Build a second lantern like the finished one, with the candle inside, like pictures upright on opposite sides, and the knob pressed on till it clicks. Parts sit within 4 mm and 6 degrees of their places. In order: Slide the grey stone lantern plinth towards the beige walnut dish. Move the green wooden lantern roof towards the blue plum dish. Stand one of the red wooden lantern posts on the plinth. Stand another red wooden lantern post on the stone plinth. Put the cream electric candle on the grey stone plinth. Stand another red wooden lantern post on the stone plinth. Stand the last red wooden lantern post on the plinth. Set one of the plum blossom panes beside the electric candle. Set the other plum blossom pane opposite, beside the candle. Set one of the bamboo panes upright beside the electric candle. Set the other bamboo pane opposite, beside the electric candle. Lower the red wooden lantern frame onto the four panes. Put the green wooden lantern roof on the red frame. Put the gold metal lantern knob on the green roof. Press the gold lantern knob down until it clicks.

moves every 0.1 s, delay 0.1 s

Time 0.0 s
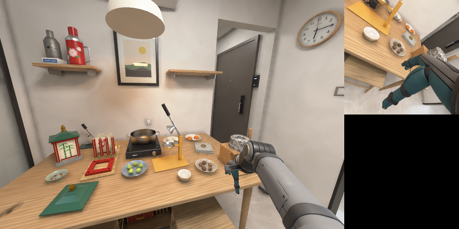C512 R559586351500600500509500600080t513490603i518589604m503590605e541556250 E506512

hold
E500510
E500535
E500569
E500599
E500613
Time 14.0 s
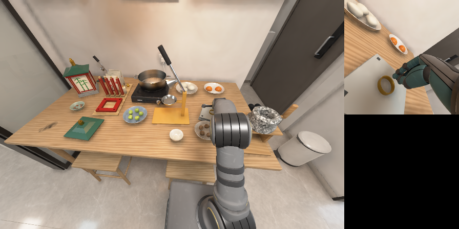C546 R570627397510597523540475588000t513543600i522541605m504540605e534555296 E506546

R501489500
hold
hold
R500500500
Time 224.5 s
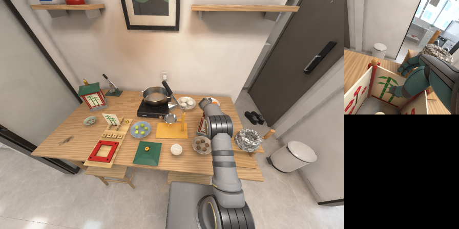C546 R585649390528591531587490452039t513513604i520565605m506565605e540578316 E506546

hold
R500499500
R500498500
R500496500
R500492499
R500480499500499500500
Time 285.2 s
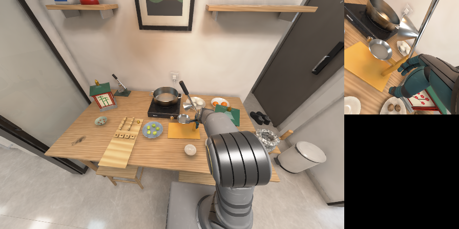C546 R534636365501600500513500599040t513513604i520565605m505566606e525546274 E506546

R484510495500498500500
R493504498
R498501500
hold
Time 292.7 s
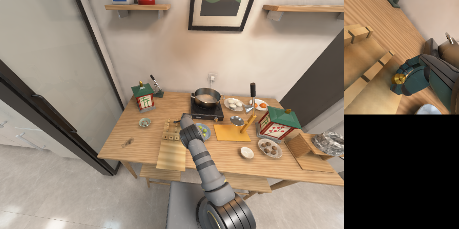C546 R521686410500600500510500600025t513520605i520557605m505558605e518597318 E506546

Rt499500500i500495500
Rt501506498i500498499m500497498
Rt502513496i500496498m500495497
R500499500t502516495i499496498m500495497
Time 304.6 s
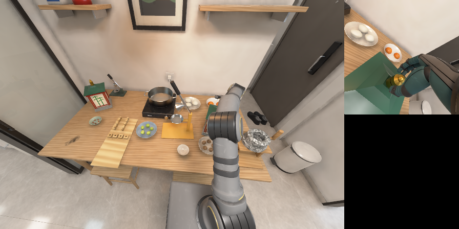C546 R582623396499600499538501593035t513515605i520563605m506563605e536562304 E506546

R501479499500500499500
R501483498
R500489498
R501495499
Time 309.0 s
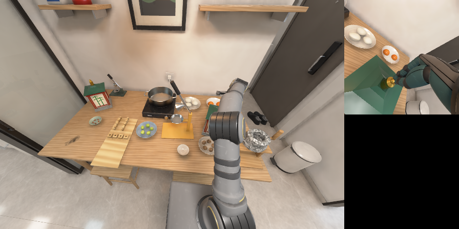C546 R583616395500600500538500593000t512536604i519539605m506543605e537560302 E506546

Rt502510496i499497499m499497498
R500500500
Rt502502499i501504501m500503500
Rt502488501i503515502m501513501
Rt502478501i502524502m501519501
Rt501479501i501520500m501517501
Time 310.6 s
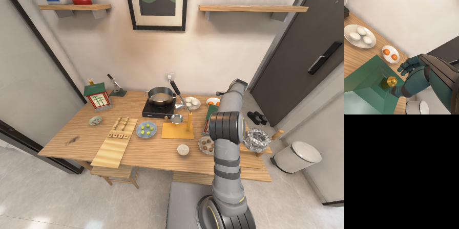C546 R583617395500600500538500593037t513514605i520564605m506564606e537560302 E506546

R500511500
R500511500
R501510500
R501510500
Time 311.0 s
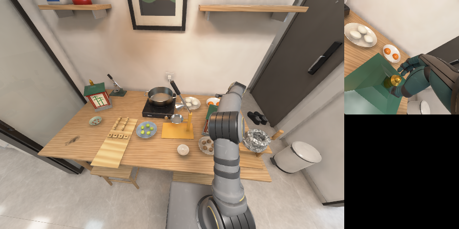C546 R582621395500600500538500593037t513514605i520564605m506564606e537561303 E506546

R501510500
R500509500
R500506500
hold
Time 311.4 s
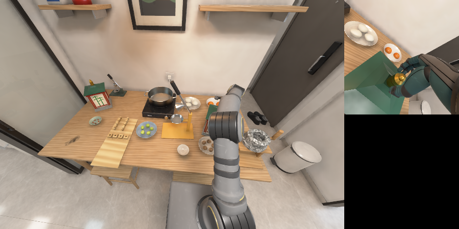C546 R582624395500600500538500593037t513514605i520564605m506564606e537561304 E506546

hold
hold
Rt500504500i500498501m500496500
Rt500506500i500496501m500494500
Ri500495500
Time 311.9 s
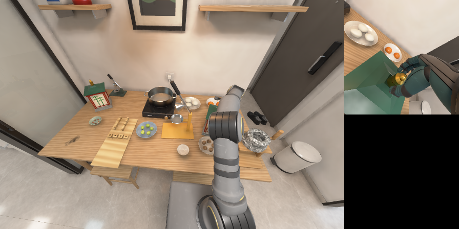C546 R582625395500600500538500593034t513516605i520564605m506562606e537561304 E506546

Rt500505500i500493500m500494500
Rt500505500i500493500m500494500
Ri500494500m500499500
Rt500505500i500493500
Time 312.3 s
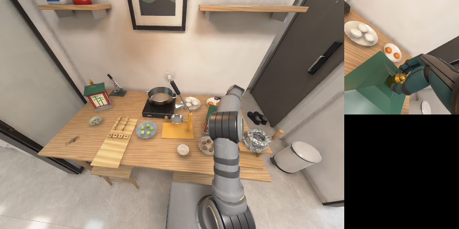C546 R582625395500600500538500593022t513522605i520556606m506556606e537561304 E506546

Rt500501500i500498500m499497499
Rt500507498i499496498m499493498
Rt501512496i498493497m499491497
Rt501514495m500492497
R501498499t501515496i499493498m500491497
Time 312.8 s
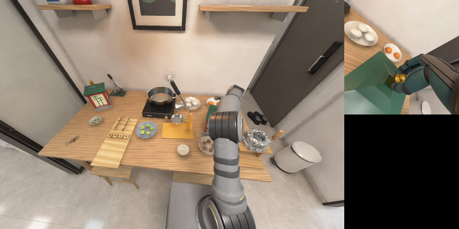C546 R582625395500600500538500593018t513523604i520553605m505555605e537561304 E506546

R501496499i499492498
R501495499t501515496
R500494500t501516495
hold
hold
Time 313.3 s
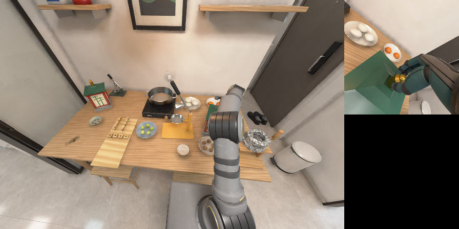C546 R582624395500600500538500593018t513523604i520553605m505555606e537561303 E506546

hold
hold
R501500500
R501502500
R501503500
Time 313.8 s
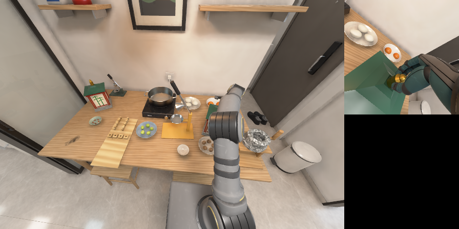C546 R582623395500600500538500593018t513523604i520553605m505555606e537561303 E506546

R500503499
R500502499
hold
hold
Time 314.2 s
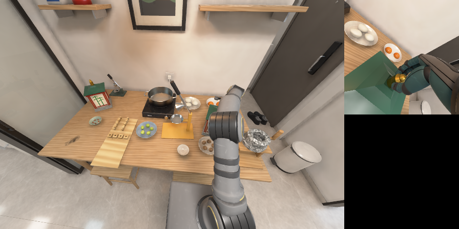C546 R582625395500600500538500593018t513523604i520553605m506555606e537561304 E506546

Rt501512496i499494498m500493497
R501499500t500504499i500498499m500498499
Rt500499500i500501500m500501500
Rt500499500m500501500
Rt500498500i500502500m500502500
Rt500498500i500502500m500502500
Rt500495500i500507500m500506500
Rt500490500i500512500m500510500
Rt500488500i500513500m500512499
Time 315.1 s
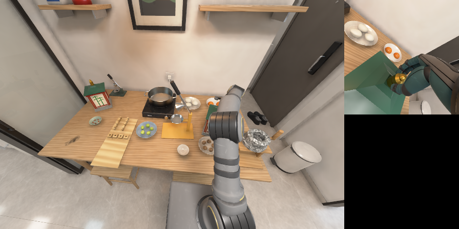C546 R583624395500600500538500593026t513519604i520557606m506559606e537561304 E506546

Rt500491500
hold
hold
hold
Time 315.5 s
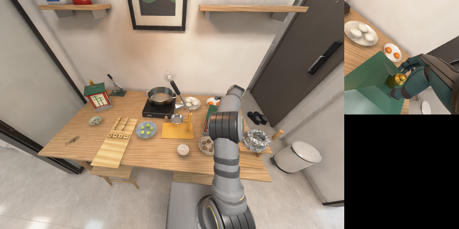C546 R583624395500600500538500593049t513508604i520570606m506571605e537561304 E506546

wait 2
R500499500
R500498500
R500497500
R501494500e496501500
R501483499
R499470498
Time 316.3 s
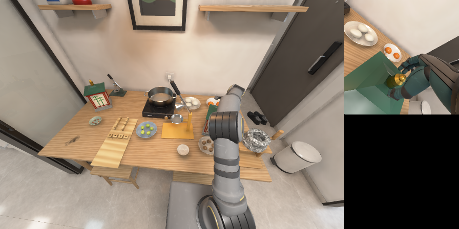C546 R582623395500600500538500593050t513508604i520570606m506571605e537561304 E506546

R497455492
R495447484
R493443477
R493443473
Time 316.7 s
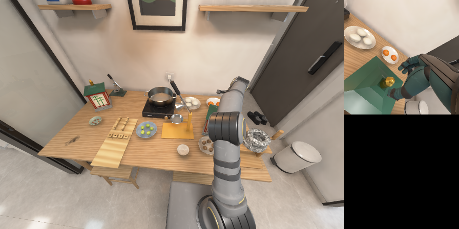C546 R581610393500600500538500593050t513508604i520570606m506571605e535558300 E506546

R493448474
R494454476
R495467483
R497478489
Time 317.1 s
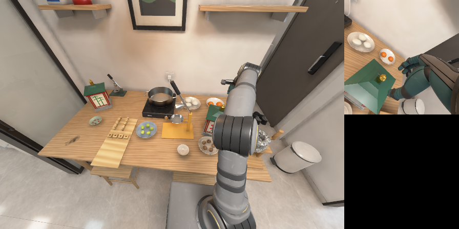C546 R579592384500600501538499593050t513508604i520570606m506571605e535551290 E506546

R499489495
hold
hold
R500500500
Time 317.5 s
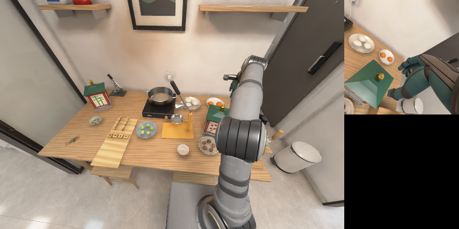C546 R578586381500600500538500593050t513508604i520570606m506571605e535549287 E506546

hold
hold
hold
hold
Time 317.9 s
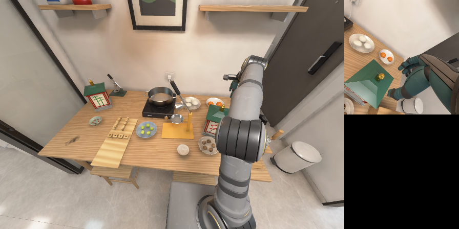C546 R578586381500600500538500593050t513508604i520570606m506571605e535549287 E506546

hold
hold
hold
hold
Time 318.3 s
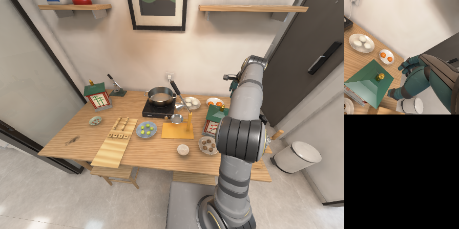C546 R578586381500600500538500593050t513508604i520570606m506571605e535549287 E506546

done
